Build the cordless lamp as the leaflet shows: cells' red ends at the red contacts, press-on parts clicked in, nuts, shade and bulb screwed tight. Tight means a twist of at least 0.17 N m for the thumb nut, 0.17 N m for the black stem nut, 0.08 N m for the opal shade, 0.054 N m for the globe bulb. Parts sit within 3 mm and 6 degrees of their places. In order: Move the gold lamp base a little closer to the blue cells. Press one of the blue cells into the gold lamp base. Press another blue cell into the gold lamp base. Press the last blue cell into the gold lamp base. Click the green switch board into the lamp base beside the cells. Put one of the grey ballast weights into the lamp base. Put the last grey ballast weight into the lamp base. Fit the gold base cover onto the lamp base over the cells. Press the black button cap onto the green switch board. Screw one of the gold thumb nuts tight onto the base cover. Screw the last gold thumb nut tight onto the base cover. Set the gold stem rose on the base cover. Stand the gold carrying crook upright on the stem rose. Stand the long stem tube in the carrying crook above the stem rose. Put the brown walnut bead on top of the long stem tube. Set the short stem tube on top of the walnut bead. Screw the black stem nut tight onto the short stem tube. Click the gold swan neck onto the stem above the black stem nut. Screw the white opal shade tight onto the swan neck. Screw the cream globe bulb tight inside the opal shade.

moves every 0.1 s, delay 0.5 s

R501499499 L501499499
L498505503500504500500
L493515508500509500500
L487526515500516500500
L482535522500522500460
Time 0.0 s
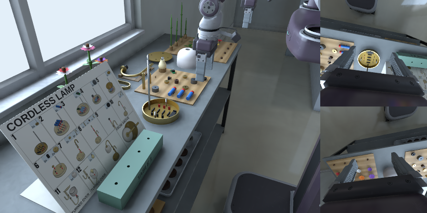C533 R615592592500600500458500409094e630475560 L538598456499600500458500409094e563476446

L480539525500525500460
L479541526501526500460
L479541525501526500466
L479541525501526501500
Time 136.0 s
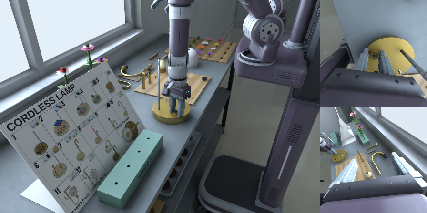C533 R498574598437549440431500572094e584528588 L515644461500600500420500559030e525517461

L502500500500449500500
L501499500500450500500
L501499500500449500500
L502500500500449500500
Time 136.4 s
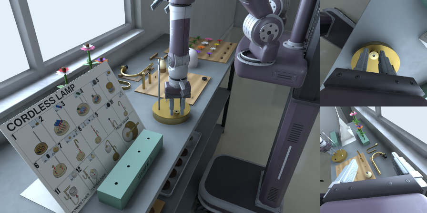C533 R498574598437549440431500572094e584528588 L515644461499600500403499475030e525517461

L501500500500449500500
L501499500500450500500
L501499499500450500500
L501499499500449500500
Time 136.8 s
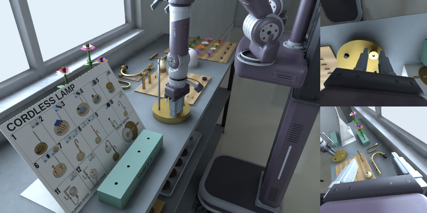C533 R498574598437549440431500572094e584528588 L515644461500600500449500414030e525517461

L501500500500449500500
L501500501500450500500
L502499500500450500500
L501499499500449500500
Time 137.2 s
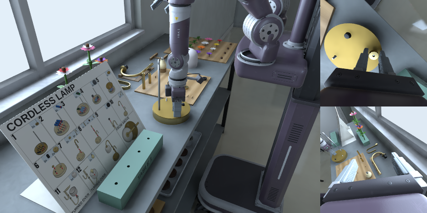C533 R498574598437549440431500572094e584528588 L515644461500600500515500401030e525517461

L500499500500449500500
L501499500500449500500
L501499500500453501486
L501500500500471501500
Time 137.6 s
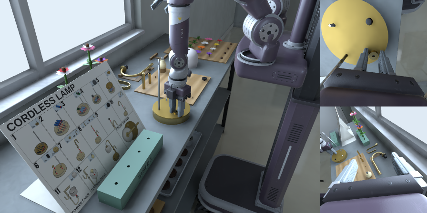C533 R498574598437549440431500572094e584528588 L515644461500600500580500440030e524517461

L501500500500494500500
L501500500500521500500
L501500500500542500500
L501500499500550500500
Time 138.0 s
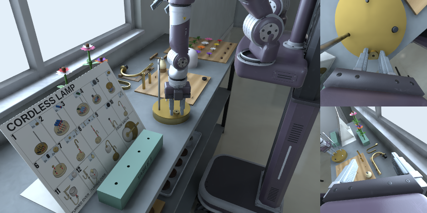C533 R498574598437549440431500572094e584528588 L515644461500600500599500514026e525517461

L501500500500552500500
L501500500500552500500
L501500499500551500500
L501500499500551500500
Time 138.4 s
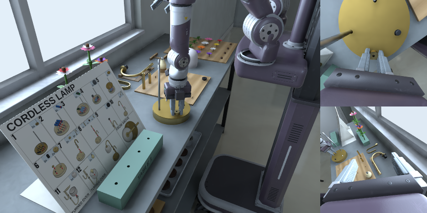C533 R498574598437549440431500572094e584528588 L515644461499600500600501499023e525517461

L501500499500551500500
L501500499500551500500
L501500499500551499500
L501500500500551500500
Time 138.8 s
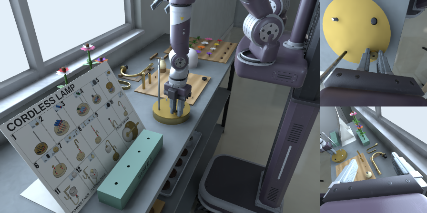C533 R498574598437549440431500572094e584528588 L515644461499600500576501435022e525517461

L500500500500551500500
L500500500500551500500
L501500500500550500500
L501500500500551500500
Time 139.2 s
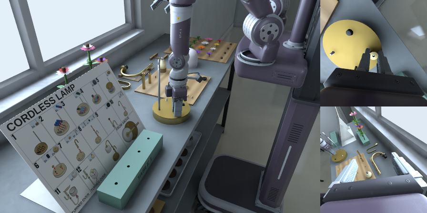C533 R498574598437549440431500572094e584528588 L515644461499600500498500400022e525517461

L501500500500551500500
L501500500500551500500
L501500500500550500500
L501500500500550499500
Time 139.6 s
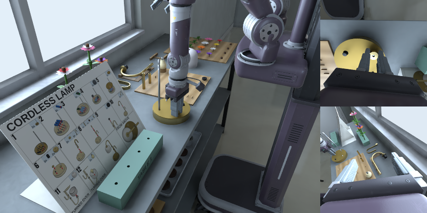C533 R498574598437549440431500572094e584528588 L515644461499600500428499430022e526518461

L501500500500551499500
L501500500500551500500
L501500500500551500500
L501500500500551500500
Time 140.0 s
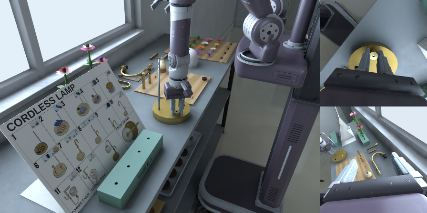C533 R498574598437549440431500572094e584528588 L515644461499600500400499502022e526518461

L501500500500547500500
L501500500500529500500
hold
hold
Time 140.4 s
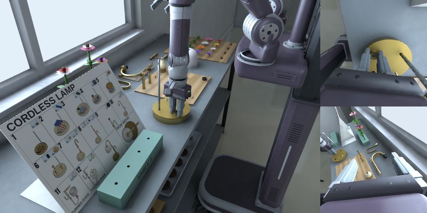C533 R498574598437549440431500572094e584528588 L515644461499600500430500572022e525518461

L501500500500500500510
L501500500500496500508
L501500500500477500500
L501499499500458500500
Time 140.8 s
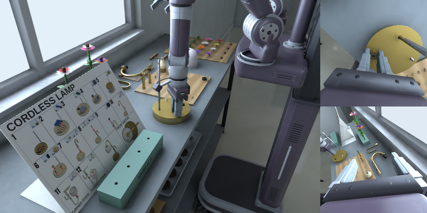C533 R498574598437549440431500572094e584528588 L515644461499600500470500595022e526518461

L501499499500450500500
L501499500500449500500
L502500500500449500500
L502500500500450500500
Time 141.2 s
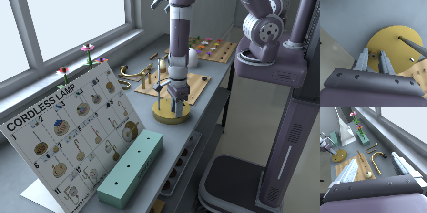C533 R498574598437549440431500572094e584528588 L515644461499600499456500590030e525518461

L501499500500449500500
L501499500500449500500
L501500500500450500500
L501500500500449500500
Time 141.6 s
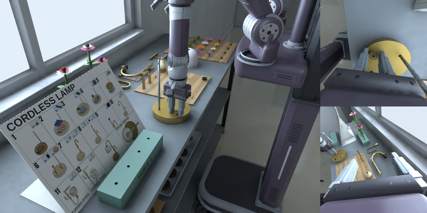C533 R498574598437549440431500572094e584528588 L515644461500600500406500533030e525518461

L501499500499449500500
L501499499499450500500
L502499500500449501500
L502500500500449501500
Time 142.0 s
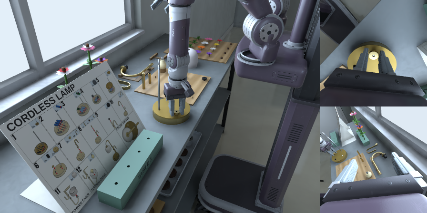C533 R498574598437549440431500572094e584528588 L515644461500600500410500457030e525518461

L501500500500449500500
L501500500500449500500
L501499500500449500500
L501499500500450500500
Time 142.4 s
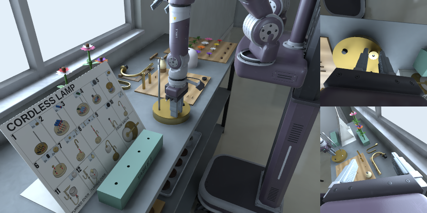C533 R498574598437549440431500572094e584528588 L515644461500600500467500406030e526518461

L501499499500450500500
L501499499500449500500
L501499500500450500500
L501500500500449500500
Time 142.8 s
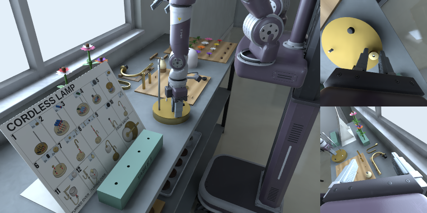C533 R498574598437549440431500572094e584528588 L515644461500600500544500410030e526518461

L500500500499449501500
L500499500499453500486
L501499500500471500500
L501499500500494500500
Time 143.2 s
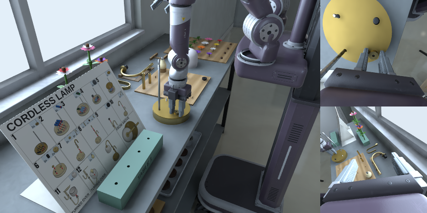C533 R498574598437549440431500572094e584528588 L515644461500600500591500458030e525518461

L501499500500521500500
L501499500501542500500
L501499500501551500500
L501499500501552500500
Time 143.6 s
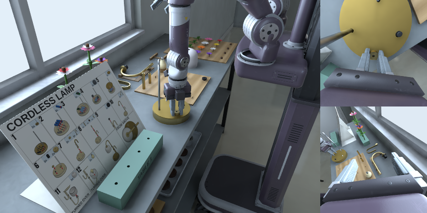C533 R498574598437549440431500572094e584528588 L515644461500600500595500530023e525518461

L501499500500551500500
L501499500500551500500
L501499500500551500500
L501499500500551500500
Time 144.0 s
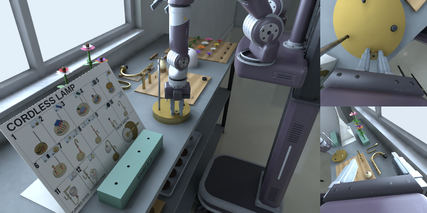C533 R498574598437549440431500572094e584528588 L515644461500600500599500489022e524518461

L501499500500551500500
L501499500500550500500
L501499500500551500500
L501499500500551500500
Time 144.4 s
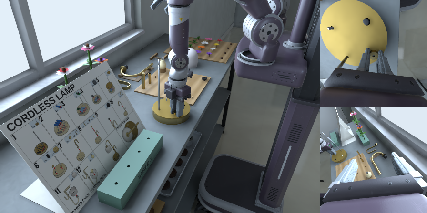C533 R498574598437549440431500572094e584528588 L515644461500600500554500416022e524518461

L501499500500551500500
L501500500501551500500
L501500500501551500500
L501500500500551500500
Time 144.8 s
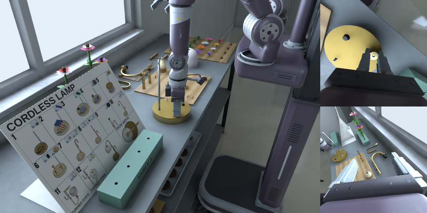C533 R498574598437549440431500572094e584528588 L515644461500600500479500402022e526518461

L501500500500551500500
L501500500500551500500
L501500500500550500500
L501500500500551500500
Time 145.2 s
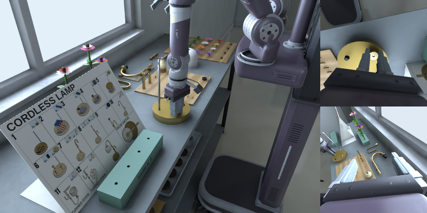C533 R498574598437549440431500572094e584528588 L515644461499600500416499446022e525518461

L501500500500551500500
L501500500500551500500
L501500500500551500500
L501500500500547499500
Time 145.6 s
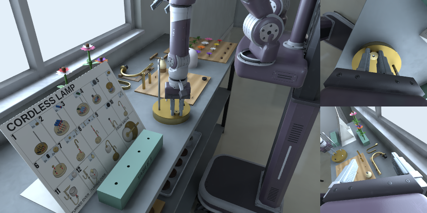C533 R498574598437549440431500572094e584528588 L515644461499600500402499521022e526518461

L501500500500529499500
L501500500500509500500
hold
hold
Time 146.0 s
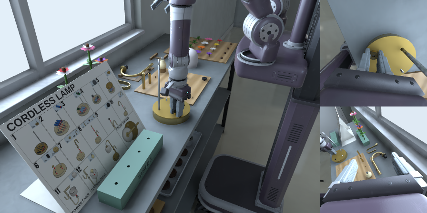C533 R498574598437549440431500572094e584528588 L515644461499600500446500584022e526518461

L501500500500499500510
L501500500500496500508
L501500500500478500500
L501499499500458501500
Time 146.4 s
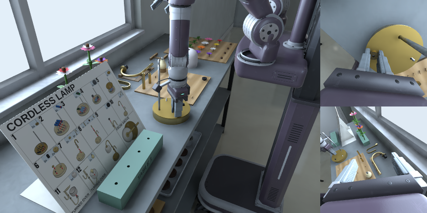C533 R498574598437549440431500572094e584528588 L515644461500600500470500595022e525518461

L501499499500450501500
L501499500500449500500
L501499500500449500500
L501500500500449500500
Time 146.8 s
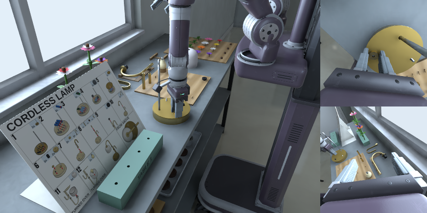C533 R498574598437549440431500572094e584528588 L515645461500600500463500593030e525518461

L502500500500449500500
L502499500500449500500
L501499500500449500500
L501499500500450500500
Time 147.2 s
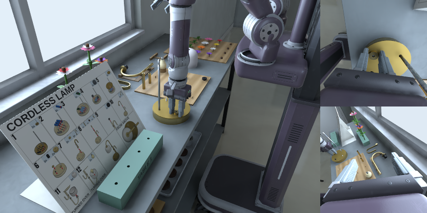C533 R498574598437549440431500572094e584528588 L515644461499600500406499534030e525518461

L501499500500449500500
L501500500500449500500
L501500499500449500500
L502499499500450500500
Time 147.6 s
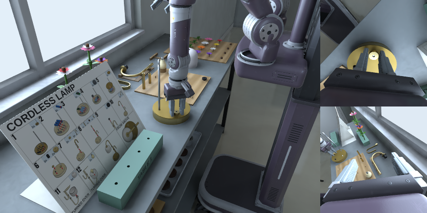C533 R498574598437549440431500572094e584528588 L515644461499600500410499457030e525518461

L502499500500450500500
L501500500500449500500
L501500500500449500500
L501499500500450500500
